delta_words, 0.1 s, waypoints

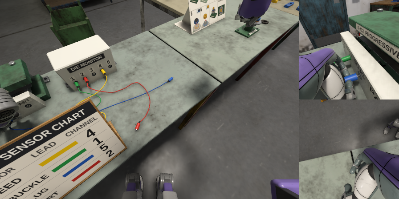R 316 167 447, 31 51 80, 13 82 -57, 16, tips 17 25 106, 17 68 108, 6 43 74, -10 40 66. L -560 449 167, -24 91 34, 82 0 58, 2, tips 18 -34 106, 18 -58 108, 6 -45 63, -10 -43 55. Base. Head 0 59. Camera 488, 0 86 51, 100 0 0

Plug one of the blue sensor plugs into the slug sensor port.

R right 0 open 1t500500500i500500500m500500500r500500500 L left 1 away 1 close 2t501489495i503512493m500500500r500501501 B500500500
